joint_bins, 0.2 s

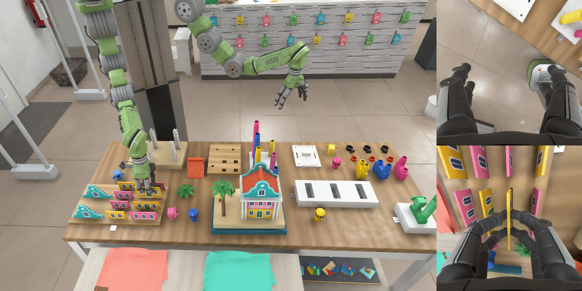R joints 5 3 38 56 142 110 -11, 563 -246 84, 11 -5 -99, -86 49 -13, 0, tips 18 -7 147, 18 7 146, -18 7 146, -18 -7 146. L joints 42 32 7 78 111 158 159, 464 538 202, 0 0 -100, 0 -100 0, 126, tips 18 74 147, 18 -74 147, -18 -74 147, -18 74 147. Torso joints 837. Base. Camera 1361 -267 986, -67 30 -68, 44 90 -4

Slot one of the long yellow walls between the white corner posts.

121 99 156 151 109 161 116 0 128 128 128 128 128 128 128 128 128 128 128 128 128 128 128 128 128 128 127 255 128 128 128 128 128 128 128 128 128 128 128 128 128 128 128 128
